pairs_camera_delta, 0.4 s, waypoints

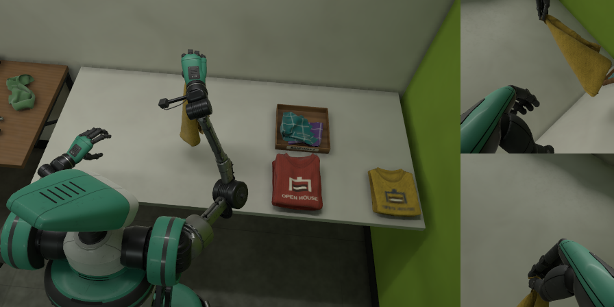R -141 -304 1308, -15 -42 90, -5 -90 -43, 0, tips 14 38 124, 21 48 125, 3 49 127, -13 47 121, -27 49 109. L -478 -31 1515, 45 -12 88, -42 84 33, 70, tips 15 -4 124, 21 -89 126, 4 -89 125, -13 -89 122, -27 -91 108. Base. Camera 2262, 2 -57 -82

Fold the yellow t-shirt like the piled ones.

R: position x=-20 y=+6 z=+5 rotation rx=-0.5 ry=-0.7 rz=-0.8 thumb thumb_x=+7 thumb_y=+40 thumb_z=-23 index index_x=-3 index_y=-23 index_z=-12 middle middle_x=+1 middle_y=-14 middle_z=-8 ring ring_x=+0 ring_y=+1 ring_z=+0 little little_x=+0 little_y=+0 little_z=+0 | L: position x=-7 y=+5 z=-5 rotation rx=+4.5 ry=+4.0 rz=-0.6 grip=+1 thumb thumb_x=+0 thumb_y=+0 thumb_z=+0 index index_x=+0 index_y=+0 index_z=+0 middle middle_x=+0 middle_y=+0 middle_z=+0 ring ring_x=+0 ring_y=+0 ring_z=+0 little little_x=+0 little_y=+0 little_z=+0 | base forward=+0 left=+0 turn_left=+0.0
